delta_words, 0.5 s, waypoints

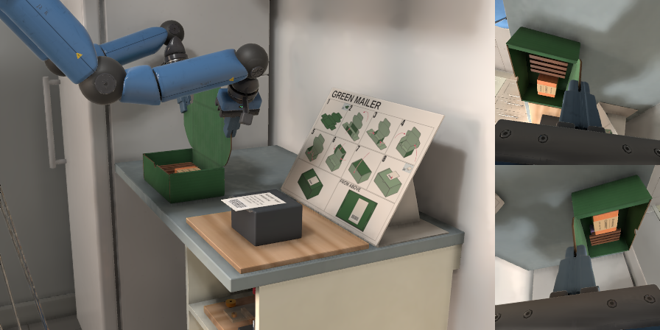R -42 328 1501, -23 81 54, -93 -1 -37, 2. L -176 324 1782, 20 91 -36, 87 1 50, 2. Base. Camera 1350, 0 27 96, 100 0 0

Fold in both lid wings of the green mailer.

R left 44 down 2 near 6 tipaway 2 cw 35 tipright 2 close 2 L left 32 down 1 near 28 ccw 35 tipright 3 close 2 B500500500
